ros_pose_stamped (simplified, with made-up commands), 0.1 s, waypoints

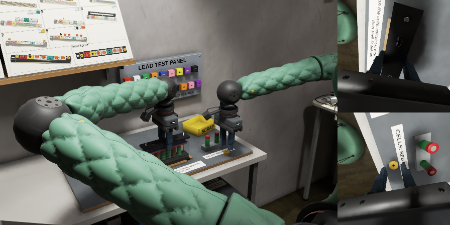R 644 -235 58, 0 0 -100, 98 -18 0, 33. L 747 -21 97, 0 1 -100, 98 -19 0, 41. Camera -71 626 656, 72 -58 -39, -64 -77 -3
right_pose: {position: {x: 0.6445, y: -0.2349, z: 0.0582}, orientation: {x: -0.769, y: -0.639, z: 0.000, w: 0.002}}
right_gripper: {position: 0.0331}
left_pose: {position: {x: 0.7472, y: -0.0212, z: 0.0968}, orientation: {x: -0.770, y: -0.638, z: -0.001, w: 0.003}}
left_gripper: {position: 0.0410}

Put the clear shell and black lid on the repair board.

right_pose: {position: {x: 0.6445, y: -0.2349, z: 0.0583}, orientation: {x: -0.766, y: -0.643, z: 0.000, w: 0.001}}
left_pose: {position: {x: 0.7476, y: -0.0216, z: 0.1583}, orientation: {x: -0.767, y: -0.642, z: -0.003, w: 0.001}}
left_gripper: {position: 0.0379}
